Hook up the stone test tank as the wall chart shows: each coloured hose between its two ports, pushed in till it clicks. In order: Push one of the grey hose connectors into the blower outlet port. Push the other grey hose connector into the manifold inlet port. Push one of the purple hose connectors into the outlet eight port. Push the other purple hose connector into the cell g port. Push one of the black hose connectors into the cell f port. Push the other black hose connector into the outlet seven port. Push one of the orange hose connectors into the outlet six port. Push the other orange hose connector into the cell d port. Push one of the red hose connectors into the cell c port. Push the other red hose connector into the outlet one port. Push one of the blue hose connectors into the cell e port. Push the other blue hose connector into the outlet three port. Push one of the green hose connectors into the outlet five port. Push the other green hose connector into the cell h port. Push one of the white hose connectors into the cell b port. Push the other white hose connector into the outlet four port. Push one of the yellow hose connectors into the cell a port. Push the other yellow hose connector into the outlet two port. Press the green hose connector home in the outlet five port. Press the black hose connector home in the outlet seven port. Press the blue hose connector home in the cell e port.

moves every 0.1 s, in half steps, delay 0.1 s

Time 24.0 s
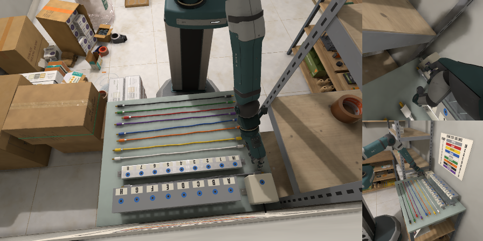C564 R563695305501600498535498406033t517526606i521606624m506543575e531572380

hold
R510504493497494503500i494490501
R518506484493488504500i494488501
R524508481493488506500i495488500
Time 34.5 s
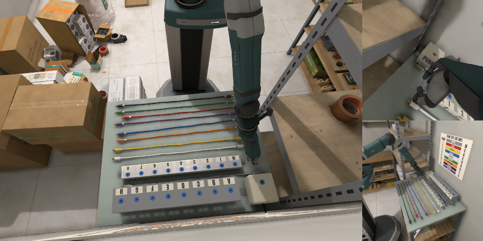C564 R562694308514598513511512401014t517527606i517567608m506544574e529570380

R500500500
hold
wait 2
Ri504490503
Ri504495504
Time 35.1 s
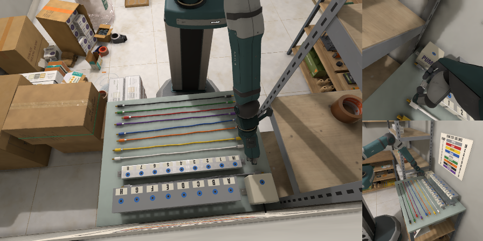C564 R562694308514598513511512401014t517527606i517567608m506544574e529570380

Ri503501505
Ri501515506
Ri501520505
Ri500518504
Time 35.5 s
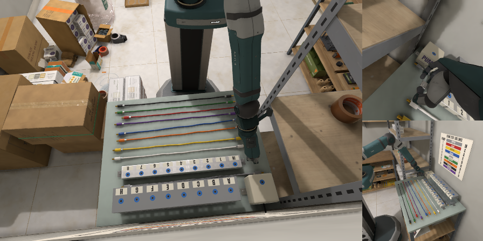C564 R562694308514598513511512401016t517527606i521571615m506544574e529570380

Ri500513503
Ri500509502
Ri500508502
Ri500507502
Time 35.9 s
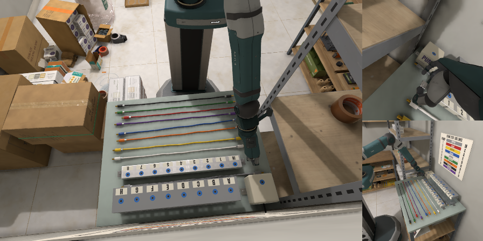C564 R562694308514598513511512401026t517526606i522590620m506544574e529570380

Ri500506502
Ri500507501
R500502500i501507501
R499508496i501507500
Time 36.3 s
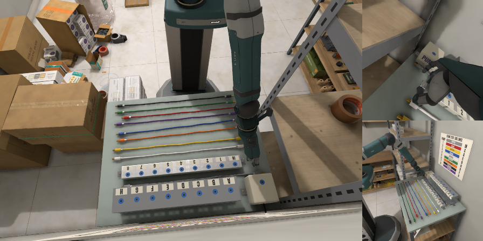C564 R562695308514598513511512401030t518526606i522599622m506544574e529571380

R500514494i500507500
R500512494i500507499
Ri500507499
Ri500507499
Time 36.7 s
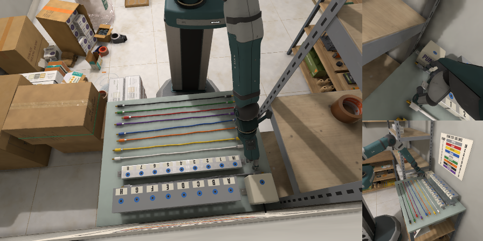C564 R562697307514598513511512401034t518526606i522607621m506544574e530573379

Ri500506499
Ri500507498
Ri501508496
hold
hold
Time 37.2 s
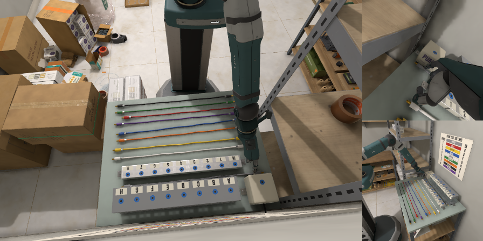C564 R562697307514598513511512401040t518526606i523619618m506544574e530573379

R499504488
R498508478
R499512482500502500500
R499516490
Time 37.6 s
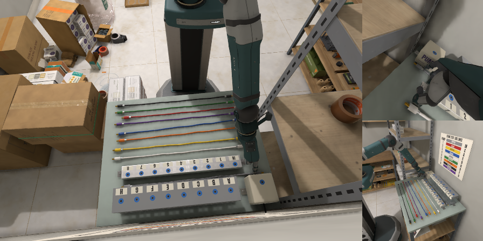C564 R562698305514598513510512401039t517526606i523618619m506544574e529575378

R499516496i500505497
R500516500i500509494
R500514506i500509494
R498510513i500509494
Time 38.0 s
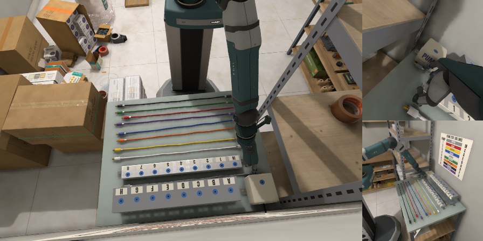C564 R562701304514598513510512401039t517527606i523618619m506544574e530578377

R496504522500498500500i500509494
R496502528i501509494
R496502530i501506495
R498500528i500498501
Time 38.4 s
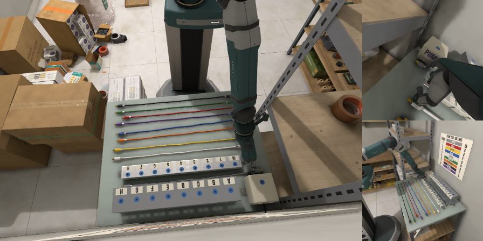C564 R561702308514598513511511401043t517527606i523626614m506544574e530576378

R498498523i500494504
R498496515i500494505
R501490498i500492505
R503482482i500490506
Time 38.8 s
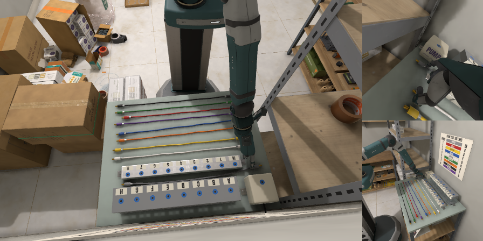C564 R561702313514598513511511401043t517526607i523624615m506544574e530573379

R506474477i500491505
R507468481i500502499
R505478490i500506497
Ri500507496
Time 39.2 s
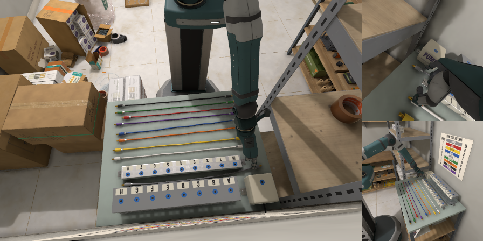C564 R562696308514598513511512401038t518526606i523616620m506544574e530571380

hold
hold
hold
hold
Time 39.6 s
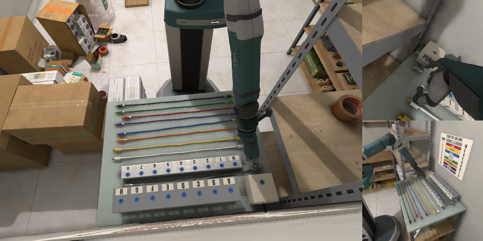C564 R562696308514598513511512401040t518526606i523619618m506544574e530571380

hold
hold
hold
hold
